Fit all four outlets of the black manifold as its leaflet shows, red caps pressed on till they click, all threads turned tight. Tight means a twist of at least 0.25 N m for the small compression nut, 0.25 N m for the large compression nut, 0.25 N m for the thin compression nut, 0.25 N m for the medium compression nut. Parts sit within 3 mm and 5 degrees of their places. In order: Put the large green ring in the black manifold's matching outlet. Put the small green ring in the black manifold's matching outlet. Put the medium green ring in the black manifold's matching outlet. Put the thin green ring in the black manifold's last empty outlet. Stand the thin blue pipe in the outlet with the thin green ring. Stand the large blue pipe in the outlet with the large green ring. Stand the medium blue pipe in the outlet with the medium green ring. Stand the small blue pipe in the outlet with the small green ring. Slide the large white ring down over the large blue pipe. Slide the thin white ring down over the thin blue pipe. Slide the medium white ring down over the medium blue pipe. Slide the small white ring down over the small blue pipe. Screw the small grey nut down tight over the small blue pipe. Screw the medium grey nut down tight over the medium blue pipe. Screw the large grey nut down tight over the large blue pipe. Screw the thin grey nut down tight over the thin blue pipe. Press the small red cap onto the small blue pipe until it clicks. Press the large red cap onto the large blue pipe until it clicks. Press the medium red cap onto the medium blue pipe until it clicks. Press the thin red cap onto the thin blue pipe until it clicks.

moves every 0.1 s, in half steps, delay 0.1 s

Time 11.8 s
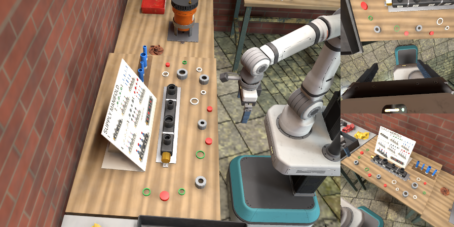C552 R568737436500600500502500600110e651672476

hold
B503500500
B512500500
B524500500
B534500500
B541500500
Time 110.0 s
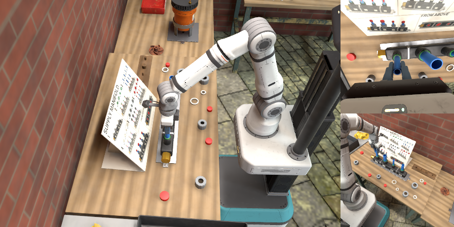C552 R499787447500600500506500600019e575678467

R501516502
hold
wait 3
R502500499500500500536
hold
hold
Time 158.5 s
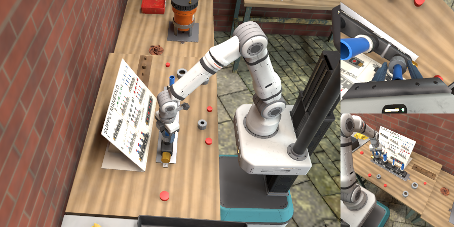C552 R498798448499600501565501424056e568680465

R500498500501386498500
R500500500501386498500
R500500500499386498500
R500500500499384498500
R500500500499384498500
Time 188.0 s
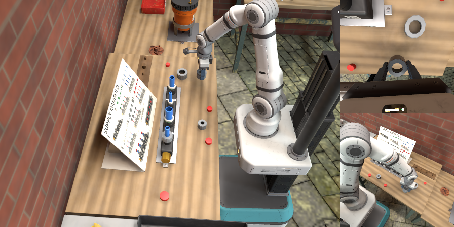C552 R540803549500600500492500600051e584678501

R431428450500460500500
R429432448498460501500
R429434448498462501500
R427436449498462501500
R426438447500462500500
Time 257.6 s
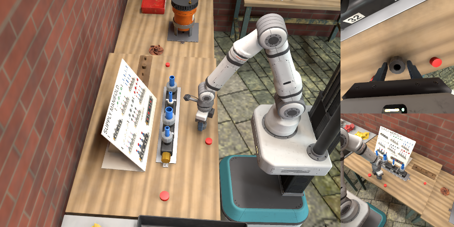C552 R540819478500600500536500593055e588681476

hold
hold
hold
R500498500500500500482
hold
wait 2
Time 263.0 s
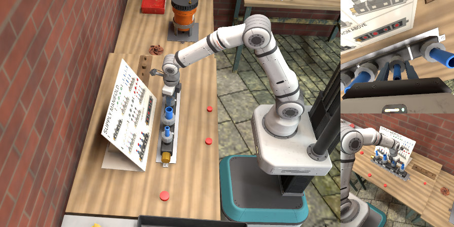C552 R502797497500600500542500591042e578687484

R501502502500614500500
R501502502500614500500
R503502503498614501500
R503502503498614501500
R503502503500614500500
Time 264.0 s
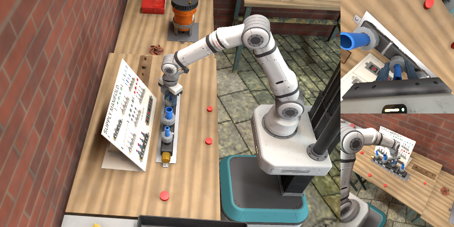C552 R501797497499600499561500420042e578687484

R507502502500606500500
R509502502499568498500
R508502500499528498500
hold
R508502500
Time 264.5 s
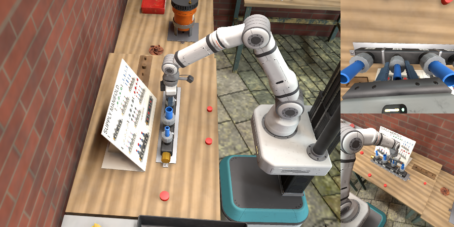C552 R501797497499600500504500400042e578687484

R502498499500500500500
hold
hold
hold
R500500500
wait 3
R500500500500500500510
hold
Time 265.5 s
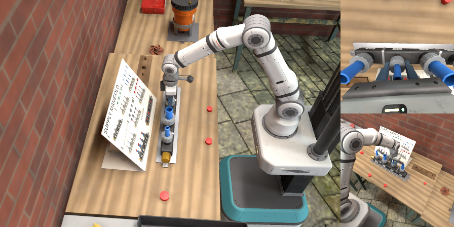C552 R501797497499600500504500400042e578687484

hold
hold
hold
R504500499501472498500
R506500500501426498500
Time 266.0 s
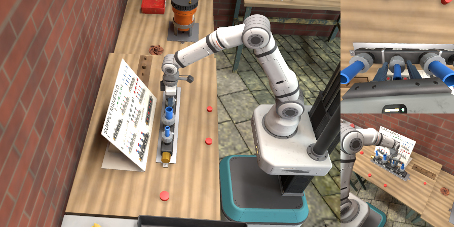C552 R501797497499600500506500400052e578687484

R506502500500396500500
R504500501500386500500
R502500499500386500500
R500500500500386500500
R500500500500384500500
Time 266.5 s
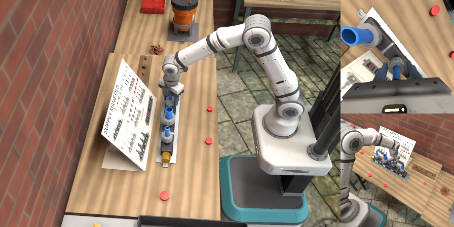C552 R502798497500600500584500446052e578687484

R500500500500384500500
R500500500500386500500
R500500500500386500500
R500498500502386499500
R500498500502386499500
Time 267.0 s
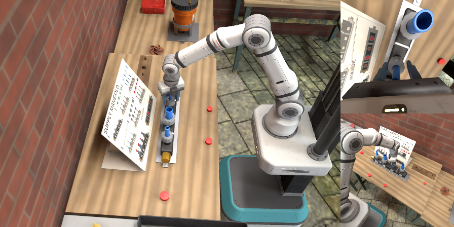C552 R502798497499600500589501546052e578687484

R500500500500384500500
R500500500500384500500
R500500500500386500500
R500500500500386500500
R500500500502386499500
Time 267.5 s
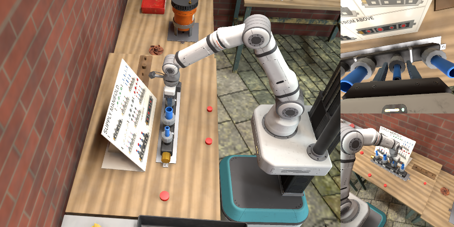C552 R502798497499600500505500600052e578687484

R500500500502386499500
R502498499500384500500
R501498502500384500500
R500500500500386500500
R499500498500386500500
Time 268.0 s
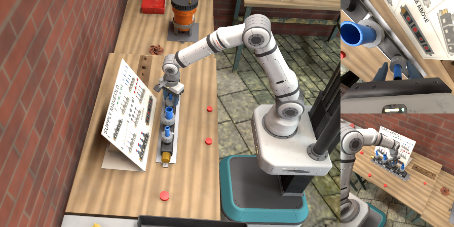C552 R502797497499600500416500554052e578687484

R500500500500386500500
R501498502502386499500
R500500500502384499500
R499500498500384500500
R500500500500386500500
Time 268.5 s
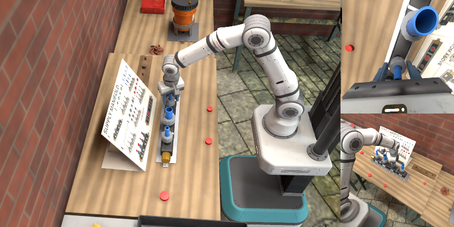C552 R502798497500600500411500454052e578687484

R501500502500386500500
R502500499500414500500
R502500499500460500500
R500498500500490500500
hold
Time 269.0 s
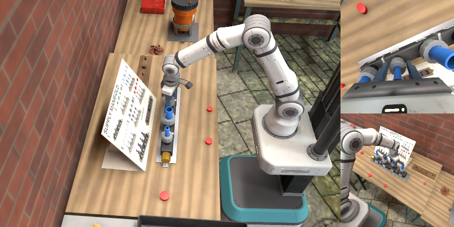C552 R502798497500600500462500408052e578687484

R500500500500500500485
hold
hold
hold
hold
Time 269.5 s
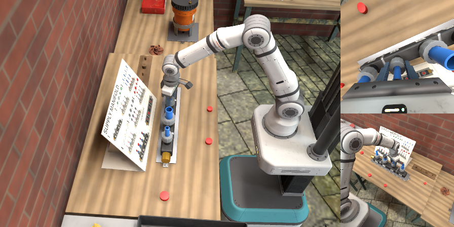C552 R502798497500600500462500408042e578687484

R501500502500530500494
R501500502500574500500
R501500502500606500500
R501500502500616500500
R501500504500616500500
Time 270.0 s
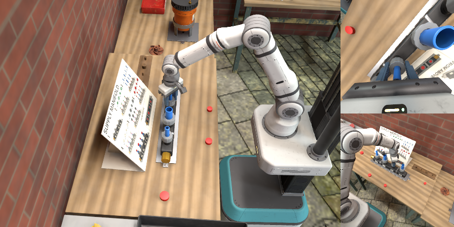C552 R502798497500600500419500441042e578687484

R503500503500616500500
R503500505500616500500
R503500505501616502500
R505500505501618502500
R505500505500618500500
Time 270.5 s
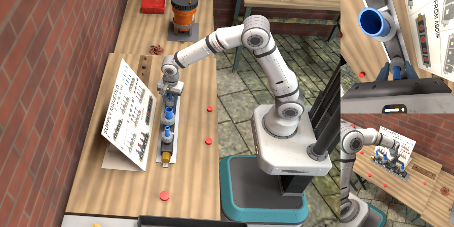C552 R501798497500600500408500540042e577687484

R507500504500616500500
R507500504500616500500
R509500502499616498500
R509500502499616498500
R508500500499616498500
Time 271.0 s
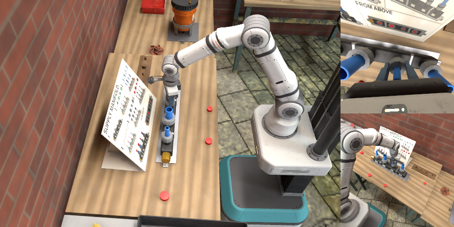C552 R501798497499600500488500599042e577687484

R508500500499618498500
R508500500499618498500
R506500498498616501500
R506500498498616501500
R506500498498616501500
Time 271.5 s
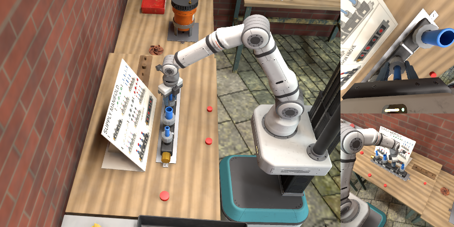C552 R501798497499600500580500560042e577687484

R506500498498616501500
R506500498498616501500
R505500497498616501500
R505500497498616501500
R503500497499616502500
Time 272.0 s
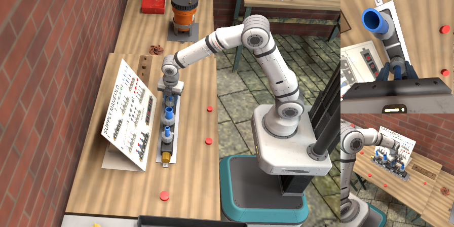C552 R502798497500600500592500461042e577687484

R503500497499618502500
R504500499499618502500
R504500499500616500500
R504500499500586500500
R502500499500542500500
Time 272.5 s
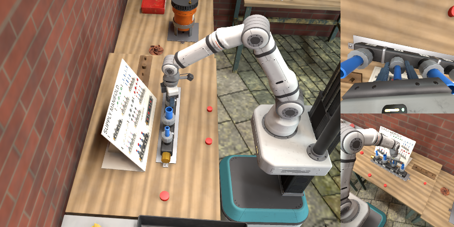C552 R502798497500600500514500401042e577687484

hold
hold
R502500499500502500510
hold
R502500499500500500500
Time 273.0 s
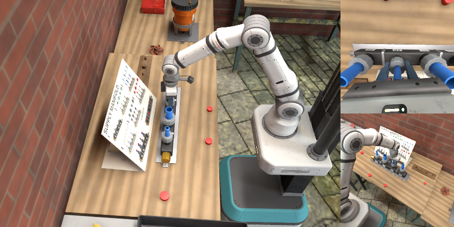C552 R502798497500600500503500400042e577687484

hold
hold
R500498500500472500500
R500498500500426500500
R500498500500396500500
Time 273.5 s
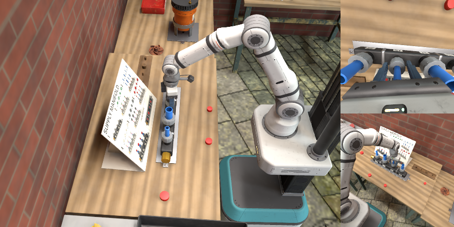C552 R502798497500600500518500402052e577687484

R500500500500386500500
R500500500500386500500
R500500500500386500500
R500500500500384500500
R502500499500384500500
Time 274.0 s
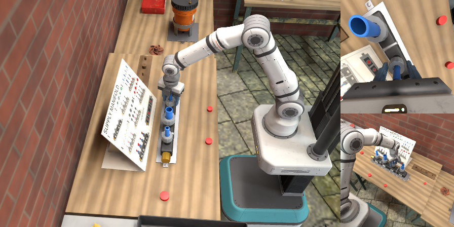C552 R502798497500600500594500465052e577687484

R502500499500386500500
R500498500500386500500
R500500500500386500500
R500500500500386500500
R500500500500384500500
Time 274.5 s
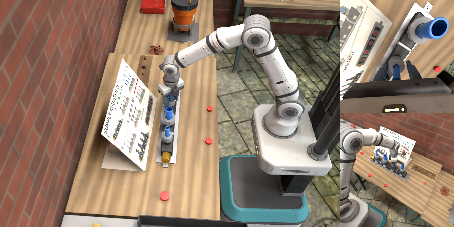C552 R502798497500600500577500563052e577687484

R500498500500384500500
R500500500502386499500
R501500502502386499500
R500500500500386500500
R500500500500386500500
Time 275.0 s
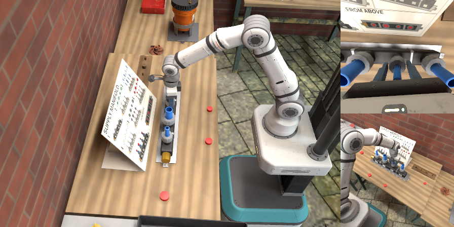C552 R502798497500600500484500599052e577687484

R500498500500384500500
R500498500500384500500
R500500500500386500500
R500500500500386500500
R502500499500386500500
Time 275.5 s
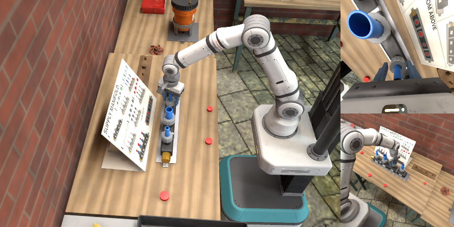C552 R502798497500600500407500536052e577687484

R500500500500386500500
R500500500500384500500
R500500500500384500500
R500498500500386500500
R500498500500386500500
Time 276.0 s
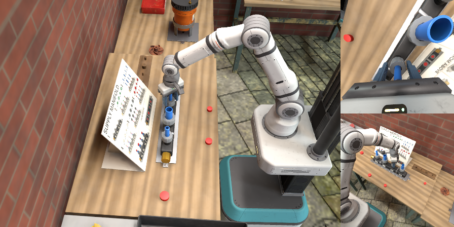C552 R502798497500600500422500437052e577687484

R500500500501414502500
R500500500501458502500
R502500499500490500500
hold
R500500500500502500485
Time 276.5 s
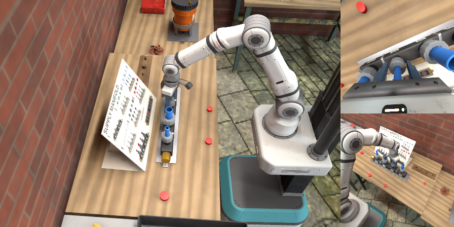C552 R502798497500600500462500408052e578687484

hold
hold
hold
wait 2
R501500502500500500495
R501500502500528500500
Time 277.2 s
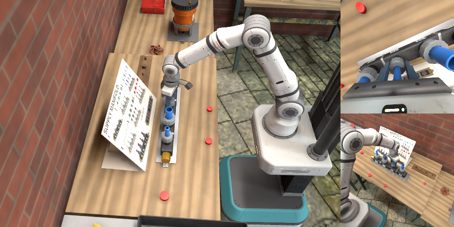C552 R502798497499600500461500408042e578687484

R501500502500574500500
R501500502500606500500
R501500502500614500500
R503500503500616500500
R503500503500616500500
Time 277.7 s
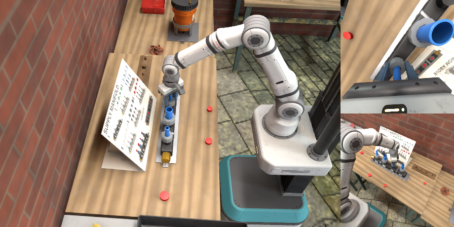C552 R502798497500600500414500450042e577687484

R503500503500618500500
R505500505498618501500
R505500505498616501500
R505500505500616500500
R507500504500616500500
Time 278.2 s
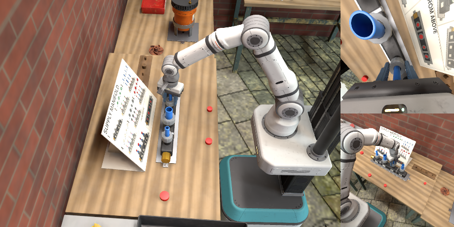C552 R501799497499600499413500550042e577687484

R507500502500618500500
R509500502499618498500
R509500502499616498500
R509500502499616498500
R508500500499616498500
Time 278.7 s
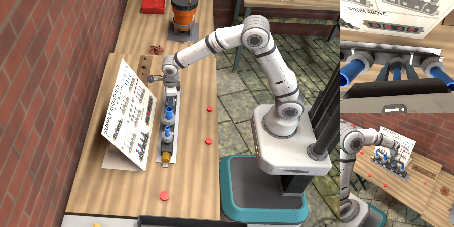C552 R501799497499600500499500600042e577687484

R510500499498616499500
R508500498498616501500
R508500498498618501500
R507500496498618501500
R507500496498616501500
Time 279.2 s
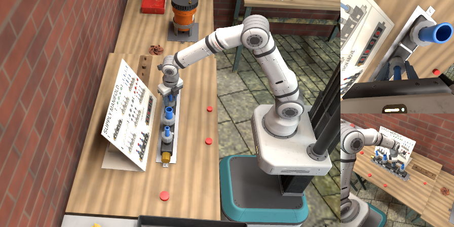C552 R501799497499600501586500550042e577687484

R507500496498616501500
R505500497498616501500
R505500495498616501500
R503500495499616502500
R503500497499616502500
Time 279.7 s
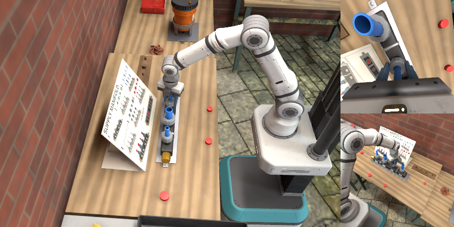C552 R502799497500600500587500451042e577687484

R501500498499616502500
R501500498500616500500
R501500498500588500500
R502500499500542500500
hold
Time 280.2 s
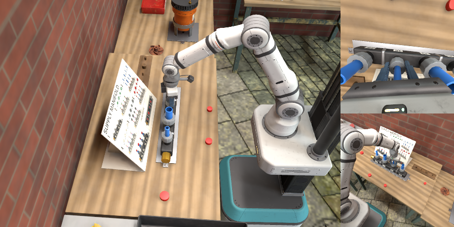C552 R502799497500600500508500400042e577687484

hold
R500500500500500500510
hold
hold
hold
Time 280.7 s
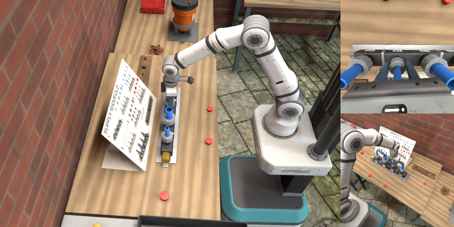C552 R502799497500600500503500400050e577687484

R502498499500488500500
R500498500500448500500
R500498500500406500500
R500500500500386500500
R500500500500382500500
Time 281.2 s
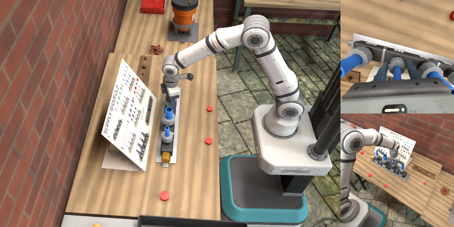C552 R502799497500600500537500407052e577687484

R500500500500382500500
R500500500500380500500
R500500500500380500500
R500498500500382500500
R500500500500382500500
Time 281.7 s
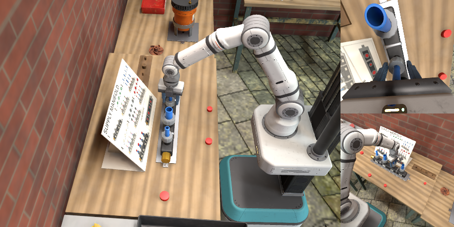C552 R502799497500600500599500489052e577687484

R502500499500382500500
R502500499500382500500
R500498500500382500500
R500500500502382499500
R500500500502382499500
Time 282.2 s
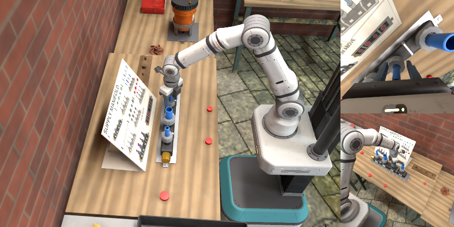C552 R502799497499600500557501582052e577687484

R500500500500380500500
R501500502500380500500
R501500502500382500500
R500498500502382499500
R500498500502382499500
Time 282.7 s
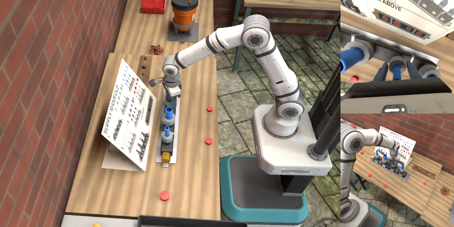C552 R502799497499600500454500589052e577687484

R499500498500382500500
R500500500500382500500
R500500500500392500500
R502500499500434500500
R502500499500476500500
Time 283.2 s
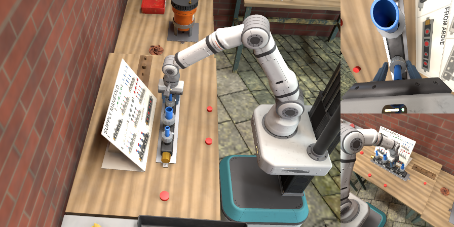C552 R502799497500600500400500504052e577687484

hold
hold
R500498500500500500485
hold
hold
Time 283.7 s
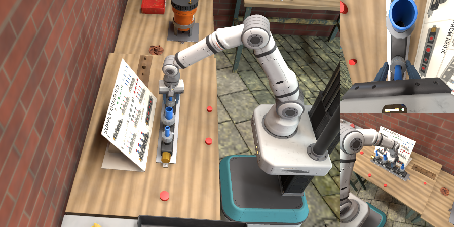C552 R502799497499600500400499493045e577687484

hold
R504500501500512500500
R504500501500554500494
R504500501500594500500
R504500501500614500500
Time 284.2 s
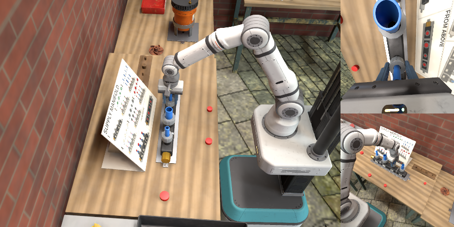C552 R502799497499600500402499518042e577687484

R504500501500620500500
R504500501500620500500
R504500501498620501500
R506500500498620501500
R506500500500620500500
